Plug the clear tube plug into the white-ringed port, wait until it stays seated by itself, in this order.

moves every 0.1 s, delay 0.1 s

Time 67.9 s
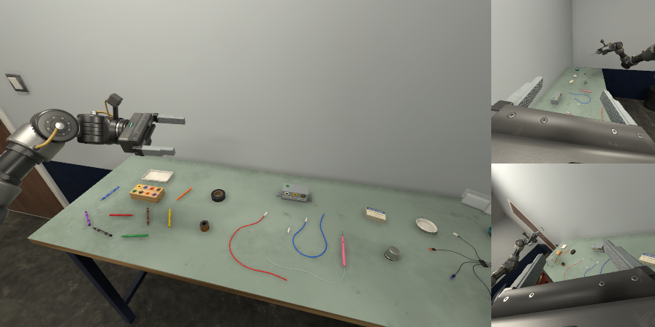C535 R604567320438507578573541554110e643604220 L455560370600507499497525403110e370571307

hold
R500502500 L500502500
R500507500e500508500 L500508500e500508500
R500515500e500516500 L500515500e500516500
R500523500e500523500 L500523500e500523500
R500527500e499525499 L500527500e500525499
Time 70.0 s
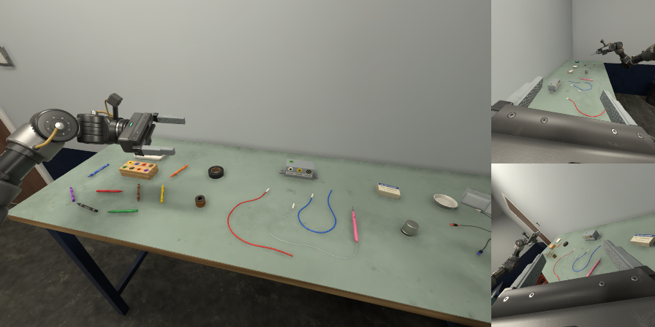C535 R604567320438507578573541554110e643604220 L455560370600507499497525403110e370571307

R485503515495503496460
R471505530490507493460
R462506536487509490460
R463507533487510490466e508465554
R463508529487510490500e500467564
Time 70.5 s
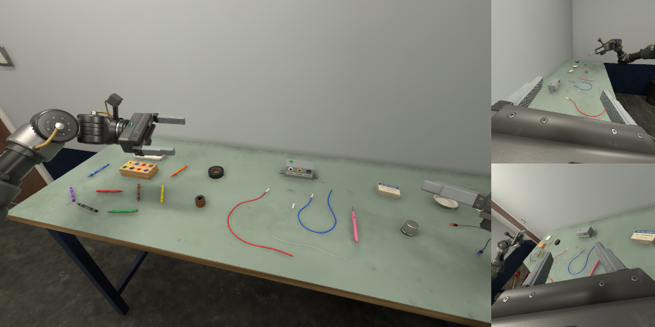C535 R593569331446523581581540542073e647596230 L455560370600507499497525403110e370571307

R463508526487510491500
R462509525487509490500e486457573
R461509523487509490500e481447571
R463509520487509490500e478439564 L499500500
R466509517488509490500e476433555
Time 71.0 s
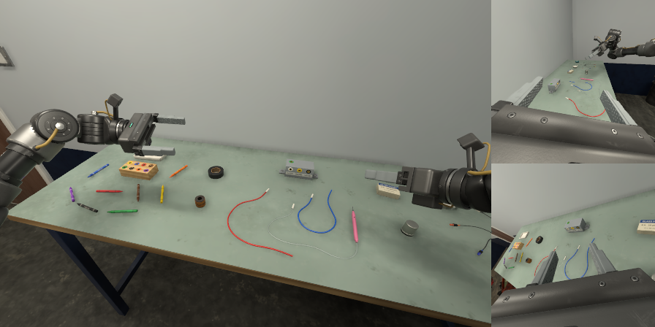C535 R574574344465548580592533520060e643577263 L455560370600507499497525403110e370571307

R466510516488508490500e471425548 Le500500500
R465512516487509491500e462423544
R463514517486510490500e448422544
R462516517486510489500e437433542
R462517516487509489500e431445536
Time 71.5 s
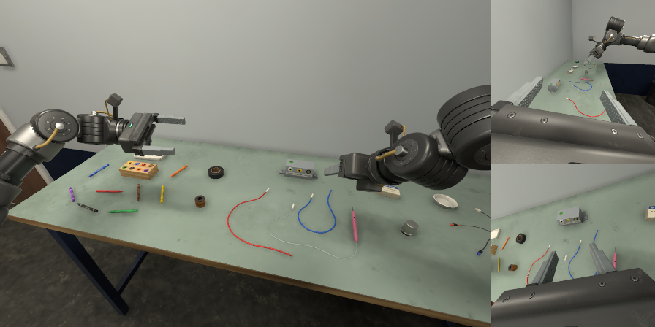C535 R556580353487569571598520499060e626542288 L455560370600507499497525403110e369571307

R462519516487509490500e426453530
R463520516486510490500e421458524
R462520518486510490500e415466519
R469516515490507492500e430477511
R483508508495504496500
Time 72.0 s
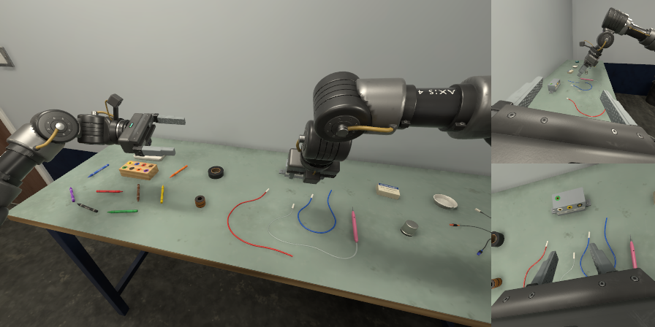C535 R538590362511584553598500480060e588519303 L455560370600507499497525403110e370571307

hold
hold
hold
R499510497493502502460e499502501
R498521495487504505460e495503502
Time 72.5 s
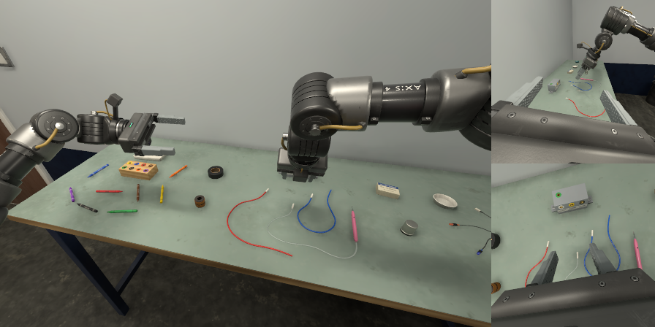C535 R535591363513585551598498478060e578516304 L455560370600507499497525403110e369571307

R499529494483506506460e493506504
R500530494483506506472e492508505
R499532493482506506500e490509505
R499533494483506506500e491514506
R498534494483506506500e491522509
